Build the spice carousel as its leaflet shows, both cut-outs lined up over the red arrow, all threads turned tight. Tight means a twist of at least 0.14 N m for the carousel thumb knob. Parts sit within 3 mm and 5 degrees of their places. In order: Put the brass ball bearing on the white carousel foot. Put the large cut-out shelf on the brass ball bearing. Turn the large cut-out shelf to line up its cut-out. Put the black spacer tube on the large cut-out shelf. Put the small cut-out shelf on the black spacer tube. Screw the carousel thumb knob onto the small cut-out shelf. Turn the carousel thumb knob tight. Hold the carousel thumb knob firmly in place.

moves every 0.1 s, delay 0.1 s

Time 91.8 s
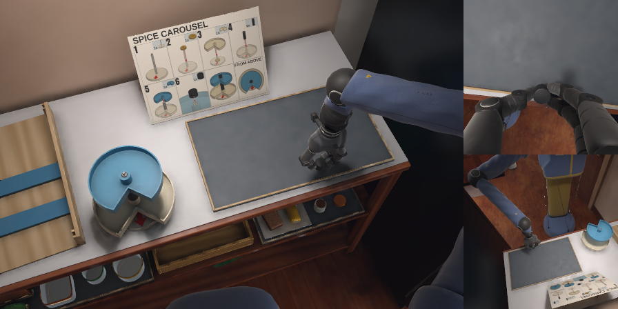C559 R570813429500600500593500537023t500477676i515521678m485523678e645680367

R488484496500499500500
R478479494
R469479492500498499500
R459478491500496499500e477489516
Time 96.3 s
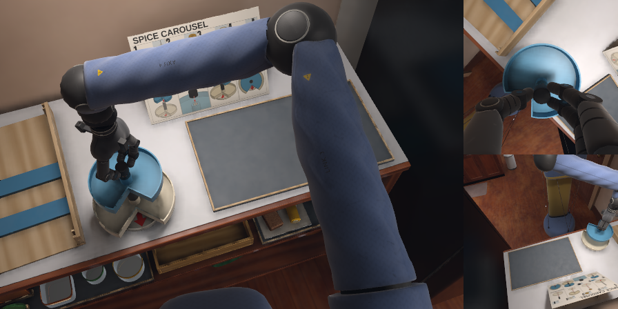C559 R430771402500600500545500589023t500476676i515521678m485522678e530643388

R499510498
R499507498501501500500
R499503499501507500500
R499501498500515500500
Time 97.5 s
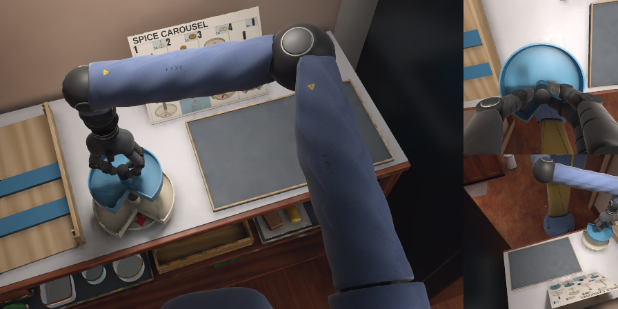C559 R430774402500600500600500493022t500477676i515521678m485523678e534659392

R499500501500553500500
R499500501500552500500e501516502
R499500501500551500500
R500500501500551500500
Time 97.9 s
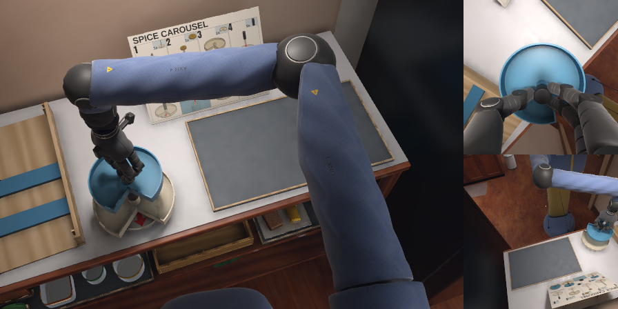C559 R431774403500600500575500434022t500477676i515521678m485523678e535664393

R500500501500550500500e504513502
R500500500500549500500e500499500
R500500500500547500500
R500500500500546500500
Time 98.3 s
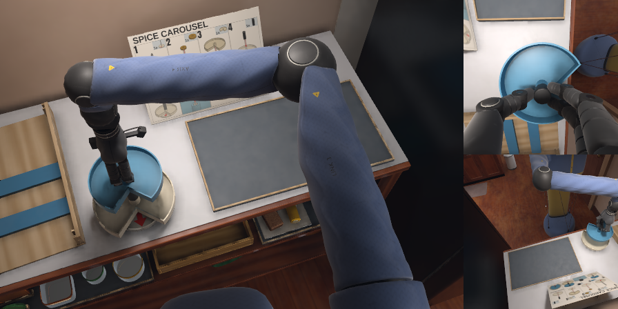C559 R431774403500600500506500400022t500477676i515522678m485523678e535667393

R500500500500545500500e503505501
R500500500500545500500e501494500
R500500499501546500500
R500500499501545500500e500505500
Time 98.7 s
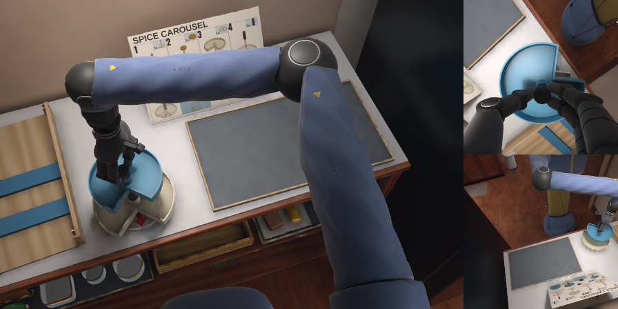C559 R431774402500600500444500417022t500477676i515522678m485523678e536668393

R500500499500546500500e499495499
R500500499500548500500
R500500499500549500500e501508501
R500500499500549500500e499500500
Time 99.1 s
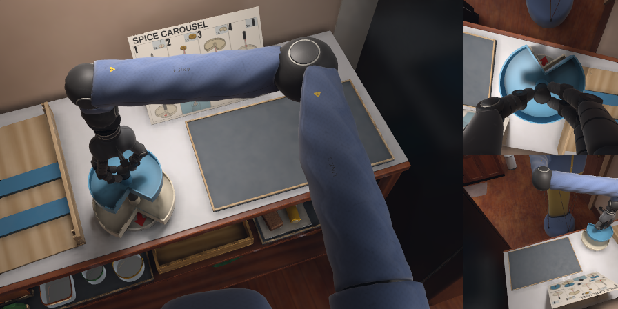C559 R432775402500600500408500462022t500477676i515521678m485523677e536667393

R499500499500547500500e500497500
R499500499500546500500
R499500499500545500500e501510501
R499500499500545500500e498495499
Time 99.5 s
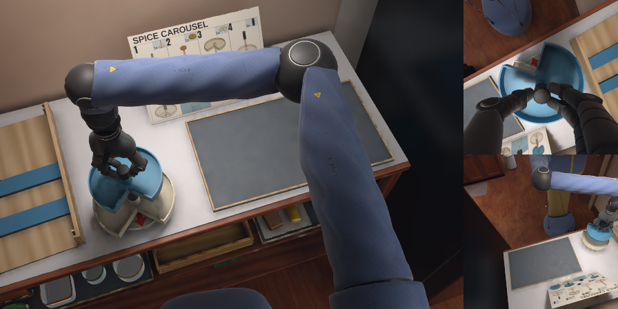C559 R431775401500600500406500535022t500477676i515521678m485522677e536669393

R499500499500547500500e497495499
R499500498500549500500
R499500499500541500500
R499500499500523500500
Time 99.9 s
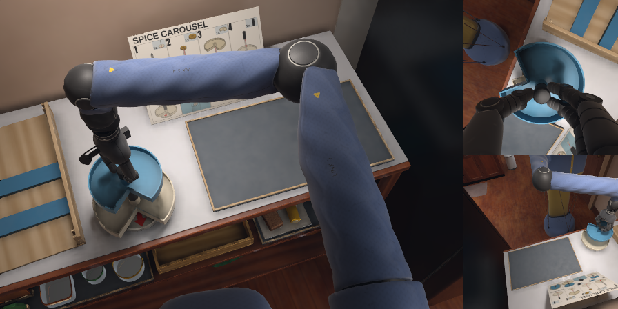C559 R431775401500600500447500585022t500477676i515521678m485522677e536670393

hold
hold
R500499499500498500500t500509497i500493497m500494498e498493499
R500499498500495500500t500503499i500497499m500498499e499487499
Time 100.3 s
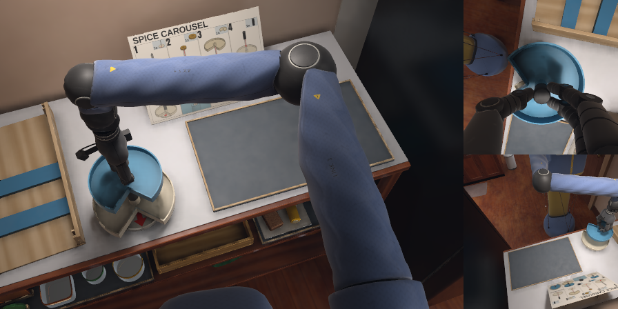C559 R431775401500600500452500588022t500477676i515521678m485522677e536669393

R500498498501487500500t500499500i500501500m500501500e499487499
R500498499500476500500t500498500i500502500m500502500
R500499499500464500500t500497500i500503500m500503500
R501499500500454500500t500496500i500503500m500504500
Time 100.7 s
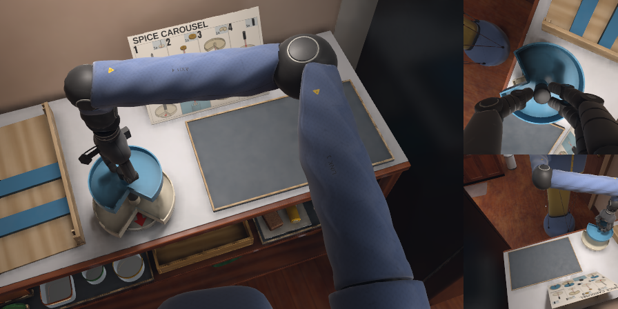C559 R431775401500600500426500568028t500474677i515524678m485525678e536664393

R501499500501450500500t500495500i500505500m500505500e498486498
R500499500501449500500m500503500
R500499500500450500500t500498500e494482496
R499498500500449500500
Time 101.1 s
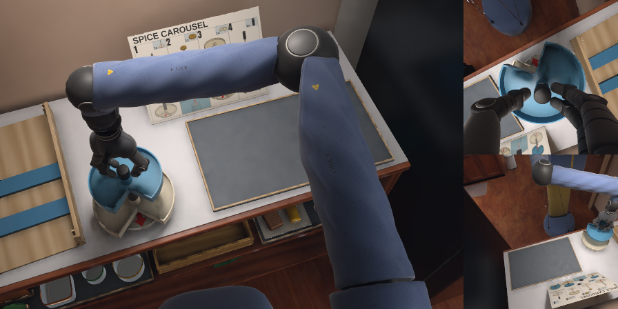C559 R432775402500600501401500510036t500470677i515528678m485529678e535659392

R499498500500449500500
R499499500500450500500
R499500500501450500500e492483495
R498499500501449500500
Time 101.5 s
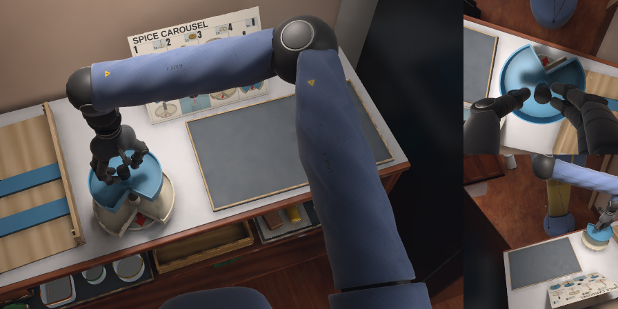C559 R432775403500600500425500434037t500469677i515529678m485529678e532650390

R498498500500447500500
R498499499500447500500e489481493
R498499499500447500500
R498499499500447500500
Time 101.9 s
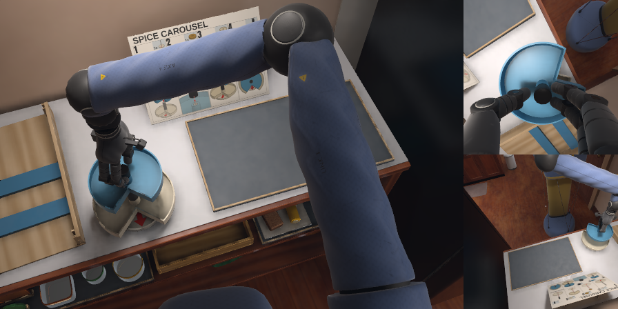C559 R431774403500600500493500400037t500469677i515529678m485529678e528640387

R498499499501448500500e487480490
R498499498501447500500
R497498498500446500500
R498499498500445500500e485480488
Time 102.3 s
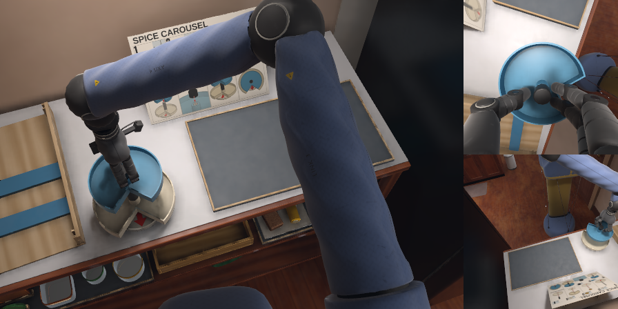C559 R430774403500600500565500424037t500469677i515529678m485529678e523631382

R498499497500445500500
R498498497500445501500
R498499497500445501500e483481485
R500499497500444500500
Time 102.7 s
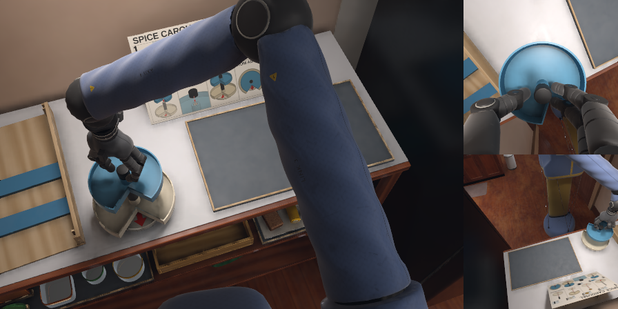C559 R430775402500600500600500494037t500469677i515529678m485529678e516622376

R500499497500444500500
R499499497500445500500
R500499497500445500500
R501499497500446501500e479484481
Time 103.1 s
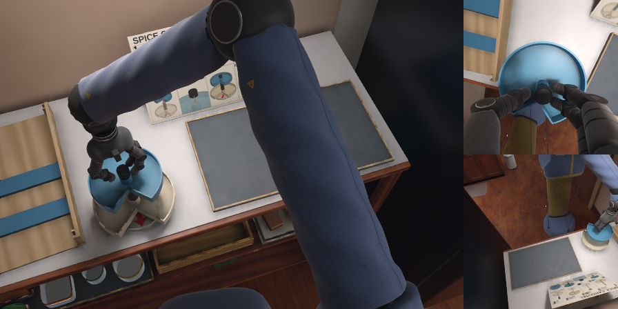C559 R430775402501600500580499561037t500469677i515529678m485529678e509615370

R501499497500460501500
R500499498500482500500
hold
R500499500
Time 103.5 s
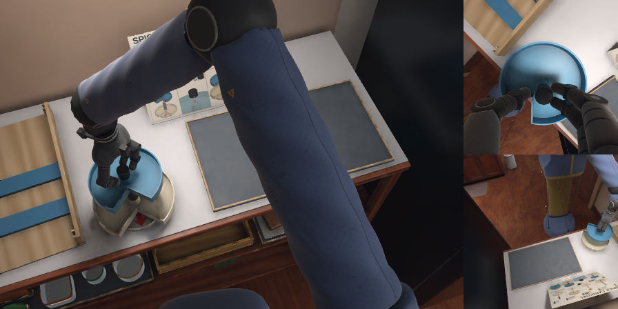C559 R430774401500600500544499590037t500469677i515529678m485529678e503610363

hold
hold
Rt500505500i500495500m500496501
hold
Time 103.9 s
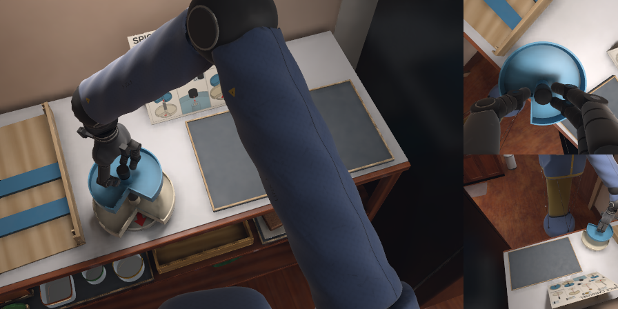C559 R430774401500600500545500589035t500470677i515528678m485528678e503610364

Rt500505500i500495500m500496500
Rt500505500i500500499m500499500
Rt500505500
Rt500505500
